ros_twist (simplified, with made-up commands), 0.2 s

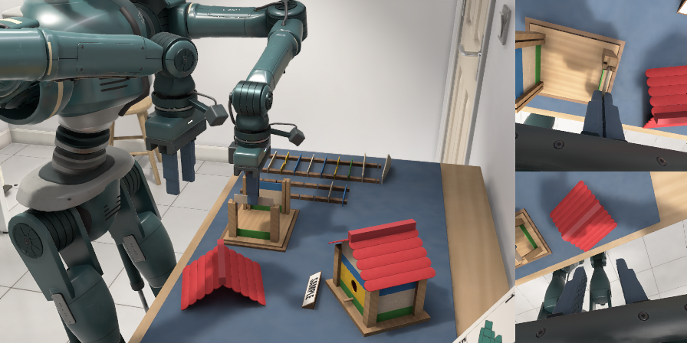R 356 -211 1079, 0 0 -100, 0 -100 0, 40. L 396 -9 954, 0 0 -100, 16 -99 0, 1. Base. Camera 813 -945 1513, -36 82 -44, 92 39 -1

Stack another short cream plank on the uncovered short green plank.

right_twist: {linear: {x: 0.000, y: 0.000, z: 0.000}, angular: {x: 0.00, y: 0.00, z: 0.00}}
right_gripper: {position: 0.040}
left_twist: {linear: {x: -0.001, y: -0.001, z: -0.058}, angular: {x: 0.00, y: 0.00, z: 0.00}}
left_gripper: {position: 0.000}
cmd_vel: {linear: {x: 0.000, y: 0.000}, angular: {z: 0.00}}
